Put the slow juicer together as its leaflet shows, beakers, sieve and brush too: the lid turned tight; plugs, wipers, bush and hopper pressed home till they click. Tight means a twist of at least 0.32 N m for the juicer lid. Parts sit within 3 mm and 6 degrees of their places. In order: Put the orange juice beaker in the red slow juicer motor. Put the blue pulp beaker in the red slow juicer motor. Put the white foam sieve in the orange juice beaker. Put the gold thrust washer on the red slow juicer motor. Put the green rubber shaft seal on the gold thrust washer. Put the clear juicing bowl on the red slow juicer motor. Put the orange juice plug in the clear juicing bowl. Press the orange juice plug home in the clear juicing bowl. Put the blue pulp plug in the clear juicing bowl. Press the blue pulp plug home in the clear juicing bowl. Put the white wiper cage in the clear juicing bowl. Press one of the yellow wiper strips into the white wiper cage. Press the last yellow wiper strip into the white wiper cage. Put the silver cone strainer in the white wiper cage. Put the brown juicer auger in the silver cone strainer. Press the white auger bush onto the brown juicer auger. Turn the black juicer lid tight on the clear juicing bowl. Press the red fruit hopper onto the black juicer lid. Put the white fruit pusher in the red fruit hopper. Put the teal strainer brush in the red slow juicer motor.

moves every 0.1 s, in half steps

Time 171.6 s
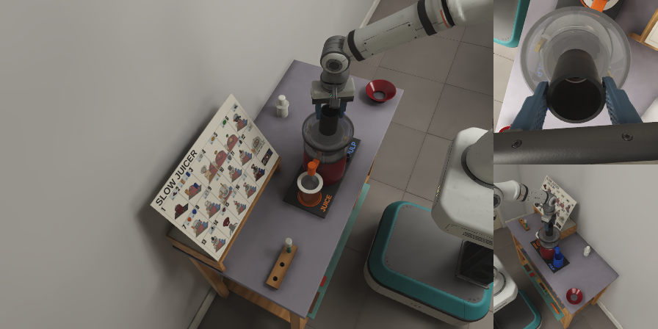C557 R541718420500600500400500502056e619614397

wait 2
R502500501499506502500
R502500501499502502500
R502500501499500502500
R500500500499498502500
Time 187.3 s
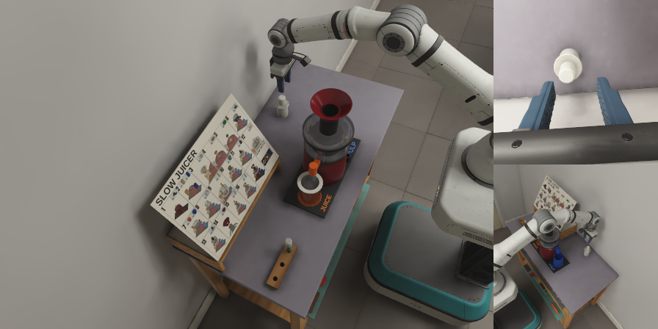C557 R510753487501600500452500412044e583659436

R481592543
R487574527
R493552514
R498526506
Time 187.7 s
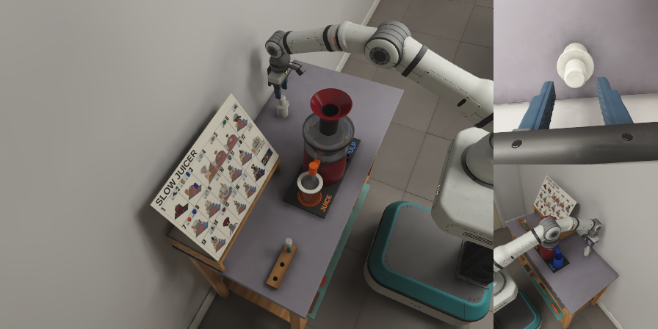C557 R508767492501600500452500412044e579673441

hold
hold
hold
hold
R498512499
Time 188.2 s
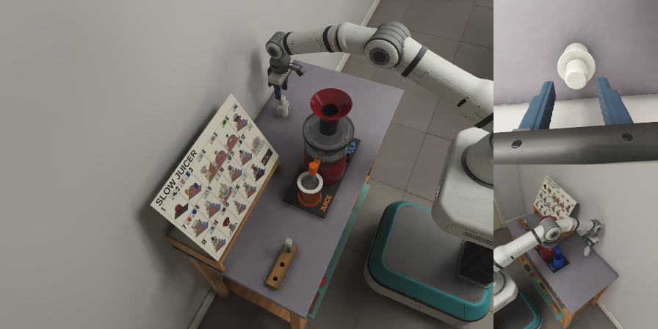C557 R508767492501600500452500412044e579674442

R498524499
R501536498
R500536500
R501534498
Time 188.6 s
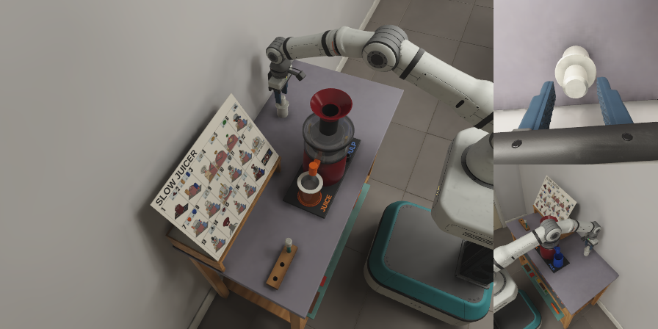C557 R508773492501600500452500412044e578678442

R500528500
R500516500
hold
hold
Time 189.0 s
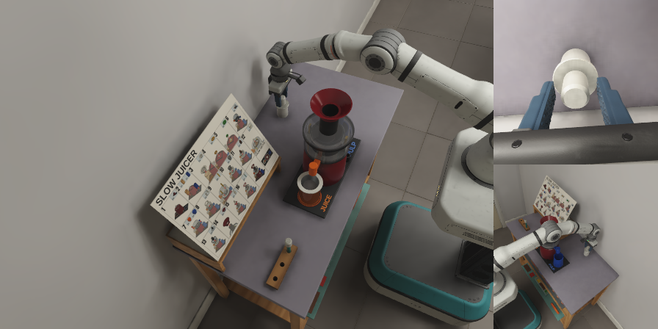C557 R508777492501600500452500412044e577680443

hold
hold
R500498500499500502477
hold
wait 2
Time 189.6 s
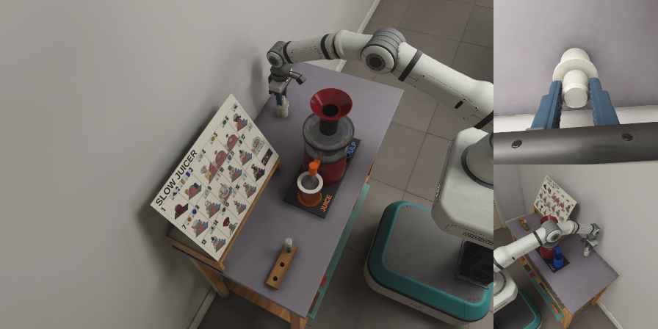C557 R508777492500600500452500412027e578680443

hold
hold
R501490498501500498492
R501470498
R501440498
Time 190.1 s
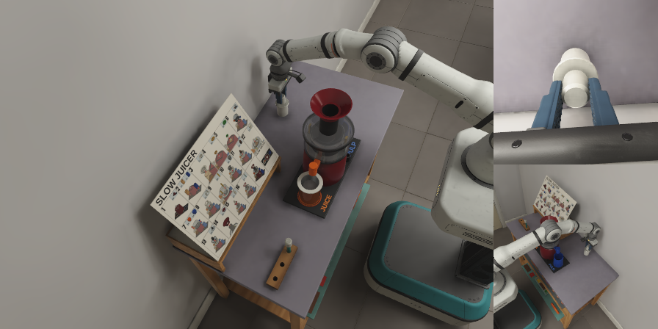C557 R508773492501600500452500412027e578678442

R503412495
R506396487
R509388479
R513388473
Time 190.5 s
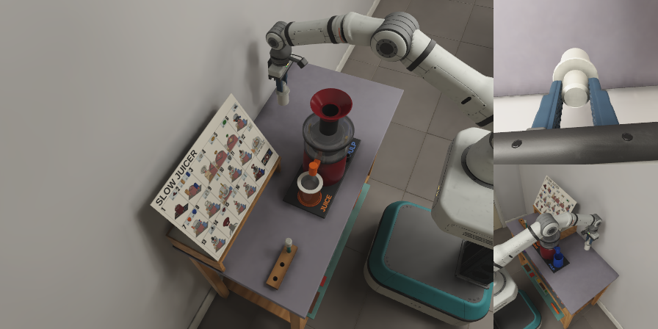C557 R509752489500600500452500412027e581665439

R515388469
R517390463
R520392458
R524396453
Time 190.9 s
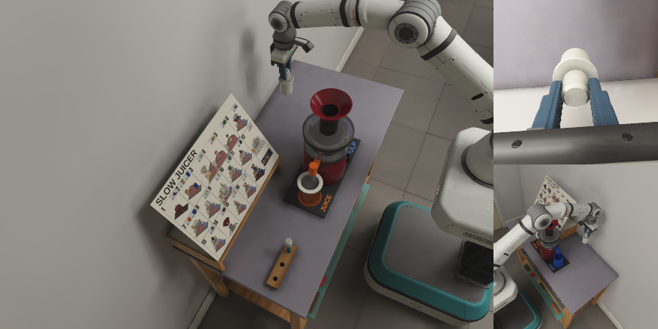C557 R512733482500600500452500412027e587650432

R526398450
R526400446
R526402443
R528406439
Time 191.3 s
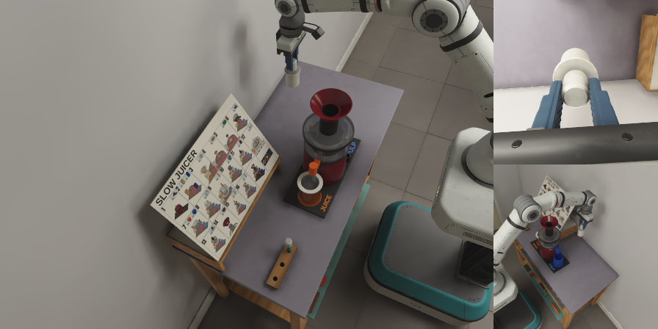C557 R518710470500600500452501412027e596636424

R530408436
R533410433
R535412429
R536418428
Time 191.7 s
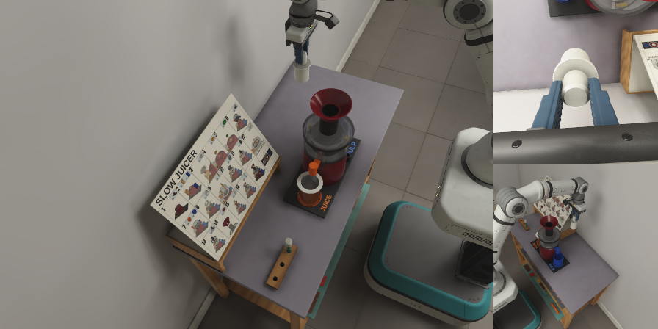C557 R524692456500600500452501412027e605624414

R538422424
R539426420
R541430417
R542440411
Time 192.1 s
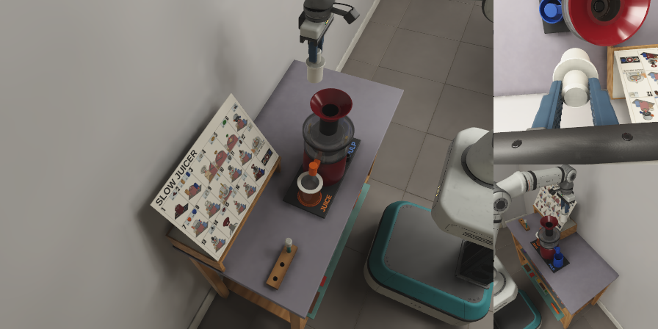C557 R531679442500600501452501412027e617616404

R545454407
R541478412
R534508427
R523532451
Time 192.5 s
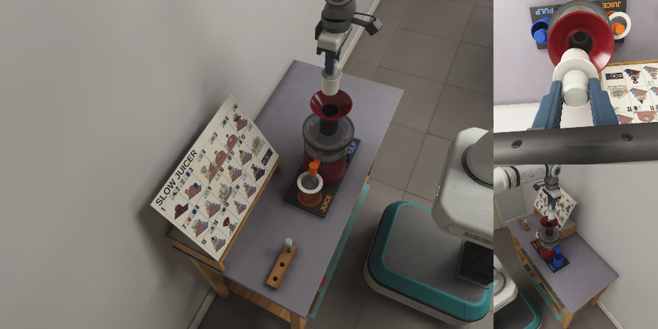C557 R540675423501600501452501412027e628610395

R511544476
R504536491
hold
hold
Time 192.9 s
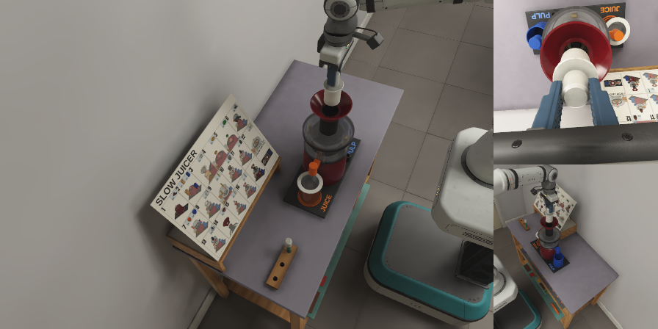C557 R541680421501600500452501412027e630610394

hold
hold
hold
R500516500499502502500
R500534500
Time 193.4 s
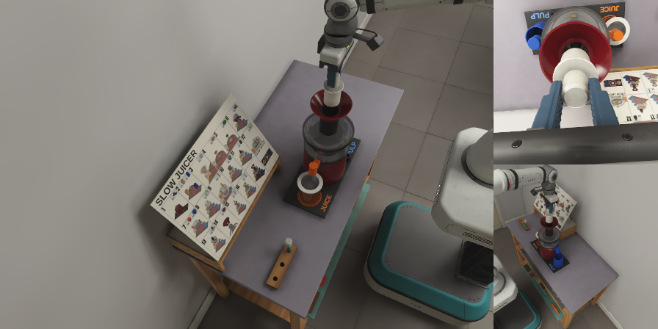C557 R541683421500600500451500413027e630610394

R500544500499500502500
R500542500
R500532500
R500524500
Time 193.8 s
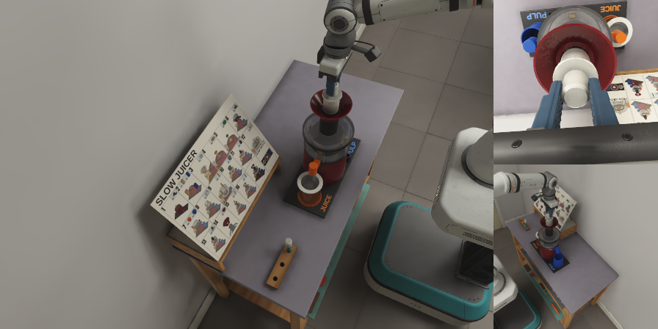C557 R541690421500600499452499413027e629610395

R500522500
R500526500
R500536500
R500544500
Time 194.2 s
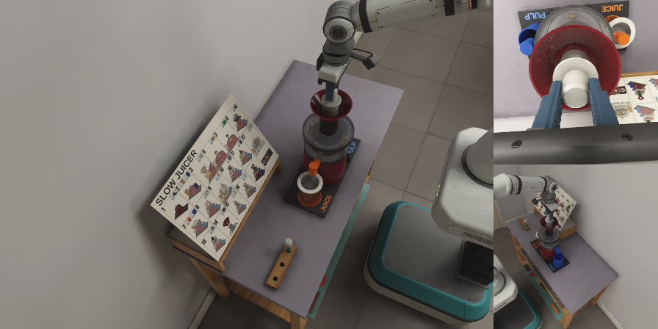C557 R541697421500600499452499413027e627610395

R500548500
R500542500
R500534500
R500522500
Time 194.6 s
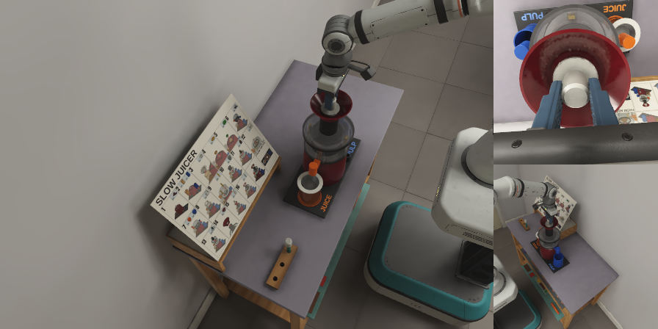C557 R541705421500600499452499413027e625611396

R503510499
hold
R500500500
hold
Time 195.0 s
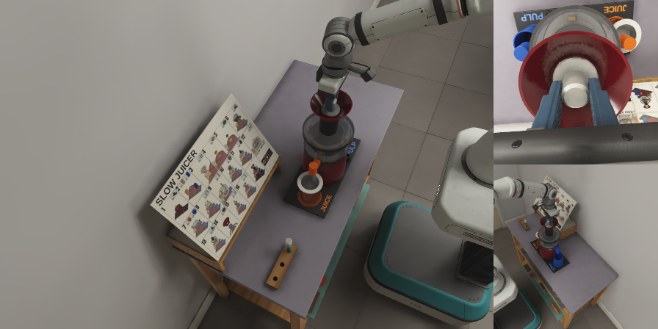C557 R541706421500600499452499413027e624611396

hold
hold
R500500500500500500513
hold
hold
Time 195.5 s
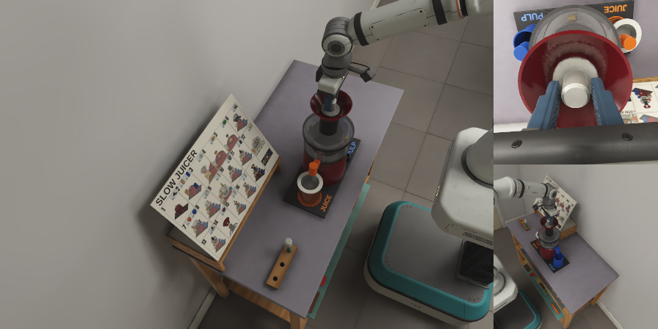C557 R541706421500600500452500413033e624612396

hold
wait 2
R500482500
R500462500
R499444497
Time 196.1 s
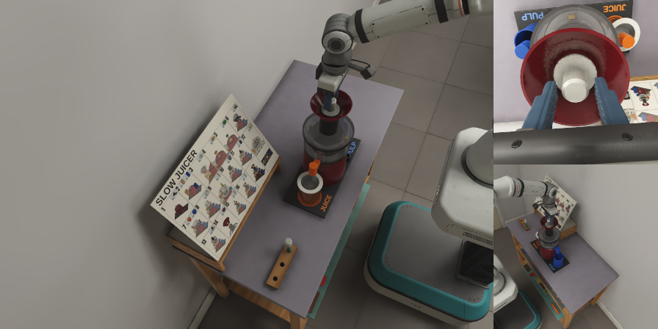C557 R541702421500600500452499413040e625611396

R498438492500496500500
R488446478502486504500
R481460463504476508500
R474484449505468511500
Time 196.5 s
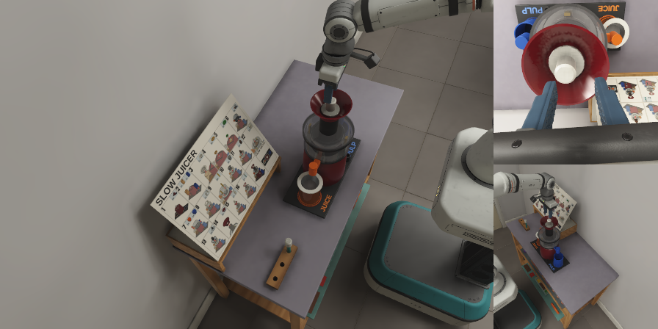C557 R539692417497600501459500409040e629610394

R469502441504464512500
R466518439503462514500
R467526437503462514500
R467534437501462513500
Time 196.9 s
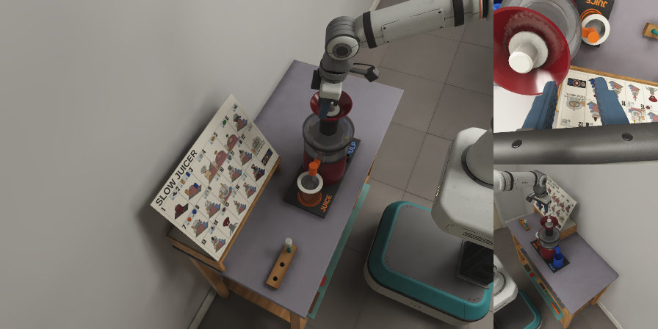C557 R532694405488599502485500401040e629610390

R468540436500462514500
R467546437500462514500
R470548437500462514500
R468550436498462513500
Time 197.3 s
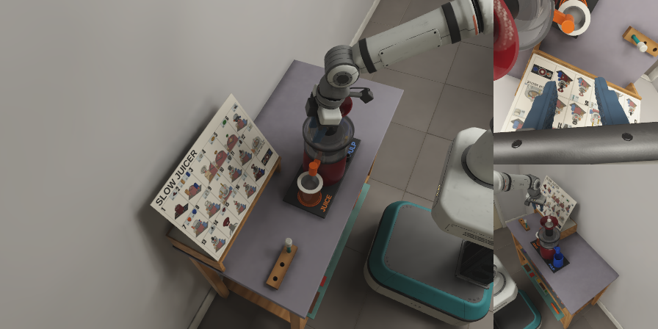C557 R525703391478598498512500401040e625611388

R468552436496462514500
R467556435496462514500
R469558434496462514500
R470562432494462513500
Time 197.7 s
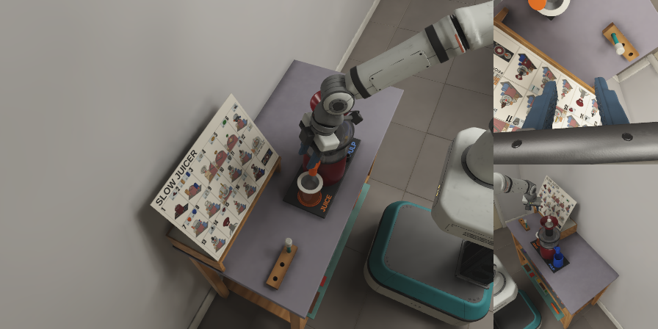C557 R519715378471595488538500408040e618613386

R469564434494462513500
R469568434492462512500
R470570432492462512500
R470574432491462511500
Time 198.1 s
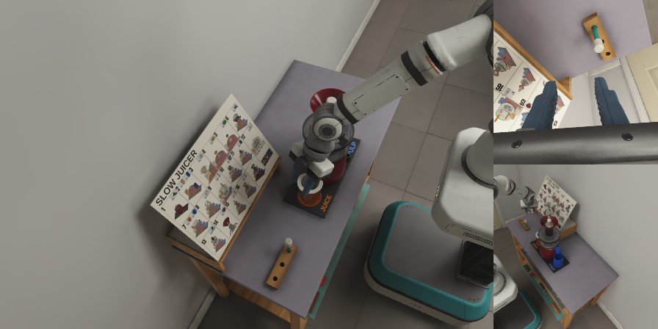C557 R513729364469592476561500421040e607619383

R470578432491462511500
R471586435491462511500
R474590437489464509500
R478594442490468508500
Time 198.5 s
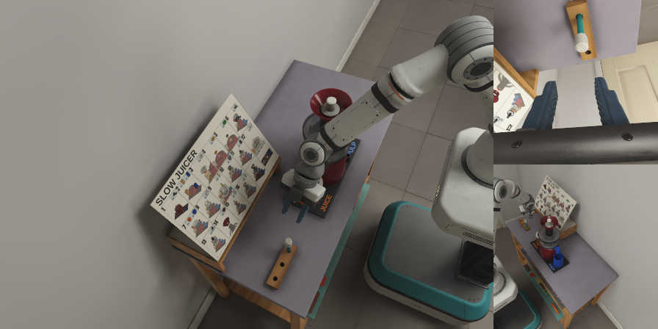C557 R508744352470588463578500437040e592630380

R480592453491474506500
R487576470495482504500
R494552484496490502500
R499526494
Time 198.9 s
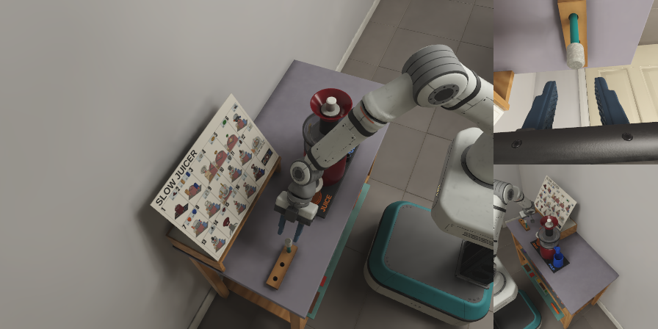C557 R504762344474585454587500451040e580641378

hold
hold
hold
hold
hold
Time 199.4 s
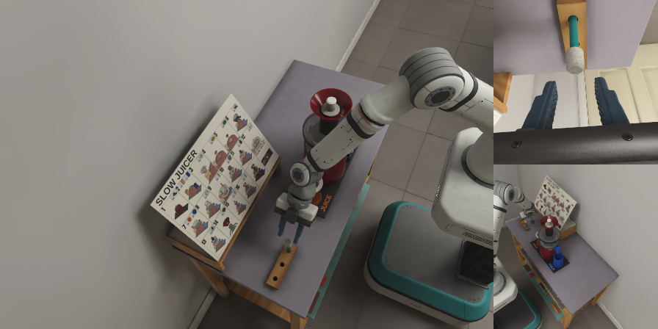C557 R504763344474585454588500452040e580642378

R500512500
R501526498
R501536498
R500538500
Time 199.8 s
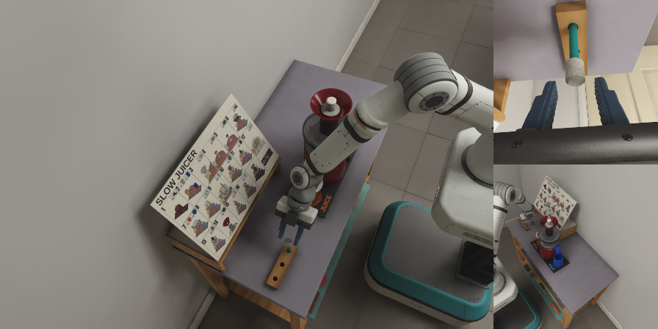C557 R504768344474585454588500452040e578644378

R500536500
R500530500
R500516500
R500504500
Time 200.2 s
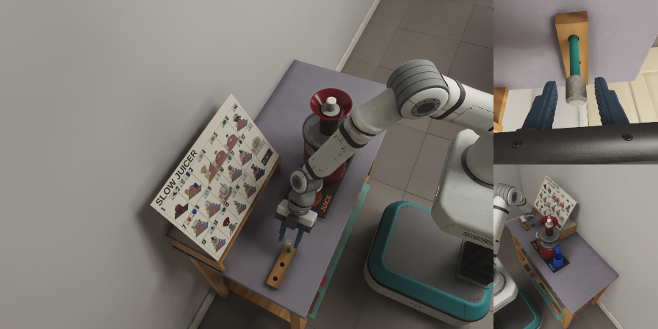C557 R504773344474585454588500452040e575648377

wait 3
R502500501500500500477
hold
R500500500
hold
